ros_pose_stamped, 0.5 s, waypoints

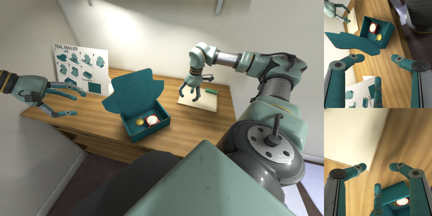R 378 -492 116, 1 -1 -100, -35 94 -1, 62, tips 0 -39 146, 34 19 146, -34 19 146. L 541 9 255, -10 -64 -77, -69 60 -41, 71, tips 0 43 146, 38 -22 146, -38 -22 147. Base. Head -40 48. Camera 95 -44 570, 51 -43 -75, -64 -77 1
right_pose: {position: {x: 0.3782, y: -0.4922, z: 0.1157}, orientation: {x: -0.177, y: 0.984, z: -0.004, w: 0.003}}
right_gripper: {position: 0.0616}
right_thumb: {thumb_x: 0.0000, thumb_y: -0.0388, thumb_z: 0.1465}
right_index: {index_x: 0.0338, index_y: 0.0194, index_z: 0.1465}
right_middle: {middle_x: -0.0338, middle_y: 0.0187, middle_z: 0.1461}
left_pose: {position: {x: 0.5412, y: 0.0087, z: 0.2549}, orientation: {x: 0.333, y: -0.878, z: 0.298, w: 0.169}}
left_gripper: {position: 0.0708}
left_thumb: {thumb_x: 0.0000, thumb_y: 0.0430, thumb_z: 0.1465}
left_index: {index_x: 0.0377, index_y: -0.0217, index_z: 0.1464}
left_middle: {middle_x: -0.0379, middle_y: -0.0218, middle_z: 0.1468}
base: {forward: 0.0000, left: 0.0000, turn_left: 0.000}
head: {pan: -0.691, tilt: 0.839}

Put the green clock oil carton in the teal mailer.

right_pose: {position: {x: 0.3664, y: -0.7037, z: 0.1088}, orientation: {x: -0.206, y: 0.978, z: -0.008, w: 0.000}}
right_gripper: {position: 0.0614}
right_thumb: {thumb_x: 0.0000, thumb_y: -0.0381, thumb_z: 0.1465}
right_index: {index_x: 0.0333, index_y: 0.0188, index_z: 0.1465}
right_middle: {middle_x: -0.0339, middle_y: 0.0189, middle_z: 0.1461}
left_pose: {position: {x: 0.5412, y: 0.0086, z: 0.2550}, orientation: {x: 0.333, y: -0.879, z: 0.297, w: 0.169}}
left_gripper: {position: 0.0710}
left_thumb: {thumb_x: 0.0000, thumb_y: 0.0432, thumb_z: 0.1465}
left_index: {index_x: 0.0374, index_y: -0.0215, index_z: 0.1463}
left_middle: {middle_x: -0.0377, middle_y: -0.0221, middle_z: 0.1467}
base: {forward: 0.0001, left: 0.0000, turn_left: 0.000}
